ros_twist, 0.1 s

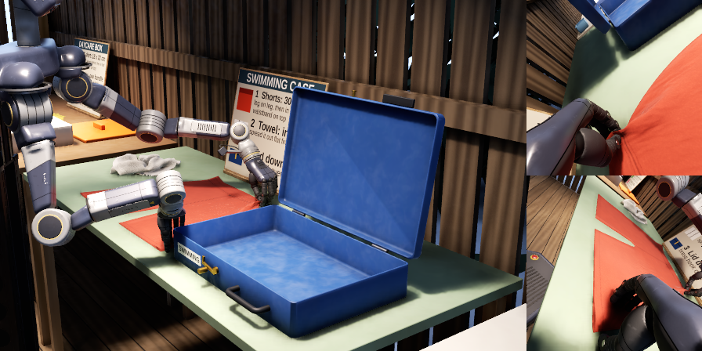R 401 -133 17, -1 8 -100, -17 98 8, 50, tips 15 14 124, 21 79 125, 4 80 125, -13 80 121, -28 82 109. L 660 221 16, 0 0 -100, -68 73 0, 0, tips 17 -50 119, 22 -61 126, 4 -55 125, -12 -51 122, -28 -52 109. Base. Camera 673 -1879 716, 0 96 -28, 100 0 -1

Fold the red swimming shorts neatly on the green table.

right_twist: {linear: {x: 0.000, y: 0.000, z: 0.000}, angular: {x: 0.00, y: 0.00, z: 0.00}}
right_gripper: {position: 0.050}
right_thumb: {thumb_x: 0.000, thumb_y: 0.000, thumb_z: 0.000}
right_index: {index_x: 0.000, index_y: 0.000, index_z: 0.000}
right_middle: {middle_x: 0.000, middle_y: 0.000, middle_z: 0.000}
right_ring: {ring_x: 0.000, ring_y: 0.000, ring_z: 0.000}
right_little: {little_x: 0.000, little_y: 0.000, little_z: 0.000}
left_twist: {linear: {x: -0.003, y: 0.002, z: 0.002}, angular: {x: 0.00, y: 0.00, z: 0.00}}
left_gripper: {position: 0.000}
left_thumb: {thumb_x: 0.000, thumb_y: 0.000, thumb_z: 0.000}
left_index: {index_x: 0.000, index_y: 0.000, index_z: 0.000}
left_middle: {middle_x: 0.000, middle_y: 0.000, middle_z: 0.000}
left_ring: {ring_x: 0.000, ring_y: 0.000, ring_z: 0.000}
left_little: {little_x: 0.000, little_y: 0.000, little_z: 0.000}
cmd_vel: {linear: {x: 0.000, y: 0.000}, angular: {z: 0.00}}
